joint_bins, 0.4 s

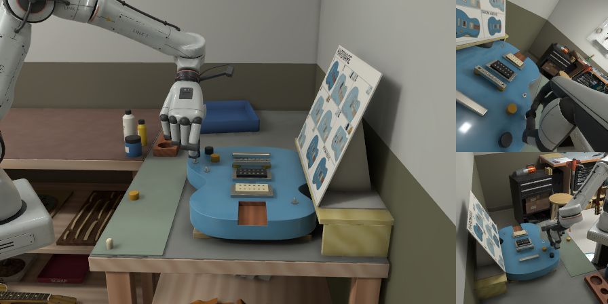R joints 5 21 95 -64 105 96, 546 -165 81, 0 0 -100, -59 -81 0, 8, tips 24 45 154, 26 85 156, 9 64 89, -14 60 79, -31 60 72. Torso joints 429. Base. Camera -5 -1145 512, 52 78 -35, 83 -56 0

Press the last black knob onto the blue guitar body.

128 128 131 130 124 131 0 128 128 128 128 128 128 128 128 128 128 128 128 128 128 128 128 128 128 128
